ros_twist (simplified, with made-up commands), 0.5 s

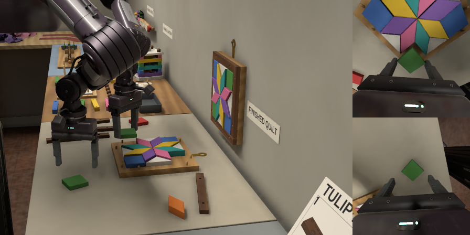R 154 -127 65, 0 0 -100, -94 34 0, 90. L 313 76 71, 0 0 -100, -71 -70 0, 76. Base. Camera 151 -1359 600, 21 92 -32, 98 -22 1

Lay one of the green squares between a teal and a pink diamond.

right_twist: {linear: {x: -0.016, y: -0.020, z: -0.016}, angular: {x: 0.00, y: 0.00, z: -0.08}}
right_gripper: {position: 0.090}
left_twist: {linear: {x: -0.009, y: -0.008, z: -0.015}, angular: {x: 0.00, y: 0.00, z: 0.01}}
left_gripper: {position: 0.071}
cmd_vel: {linear: {x: 0.000, y: 0.000}, angular: {z: 0.000}}
